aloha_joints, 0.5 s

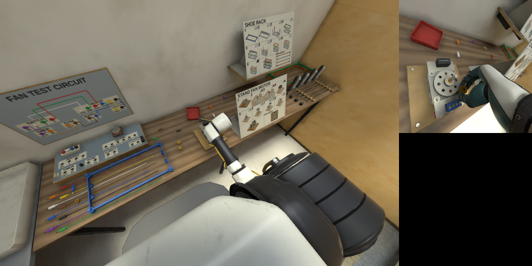R joints 0 14 102 -12 -76 48, 422 -373 893, -1 0 -100, 72 -70 -1, 16, tips 16 31 124, 24 62 126, 6 62 125, -10 40 66, -22 39 59. Torso joints 459. Base. Head -29 55. Camera 53 -37 1553, 50 -28 -82, -49 -87 0
[-0.005, 0.249, 1.776, -0.216, -1.328, 0.834, 0.16, 0.016, 0.031, 0.124, 0.024, 0.062, 0.126, 0.006, 0.062, 0.125, -0.010, 0.040, 0.066, -0.022, 0.039, 0.059, 0.459, 0.000, 0.000, 0.000, -0.507, 0.958]

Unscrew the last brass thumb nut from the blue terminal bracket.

[-0.097, 0.653, 1.822, 0.739, -1.042, -0.144, 0.00, 0.016, 0.045, 0.120, 0.023, 0.056, 0.124, 0.006, 0.057, 0.123, -0.010, 0.040, 0.061, -0.021, 0.039, 0.055, 0.459, 0.000, 0.000, 0.000, -0.508, 0.958]
